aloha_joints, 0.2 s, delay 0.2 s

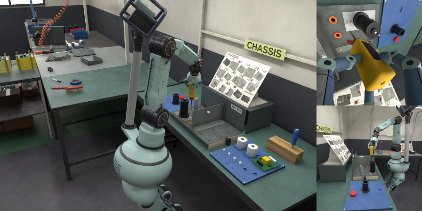R joints -22 -9 122 25 37 -55, 358 224 286, 25 43 -87, 45 74 50, 39, tips 0 -25 144, 26 15 146, -24 14 145. Torso joints 251. Base. Camera -565 -1111 961, 40 80 -45, 90 -45 0
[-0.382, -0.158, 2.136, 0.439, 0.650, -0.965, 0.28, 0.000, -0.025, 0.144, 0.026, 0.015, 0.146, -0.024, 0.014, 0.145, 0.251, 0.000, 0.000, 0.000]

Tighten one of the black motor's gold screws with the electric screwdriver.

[-0.402, -0.096, 2.213, 0.533, 0.531, -1.086, 0.17, 0.000, 0.009, 0.123, -0.024, -0.010, 0.101, 0.024, -0.008, 0.103, 0.251, 0.000, 0.000, 0.000]
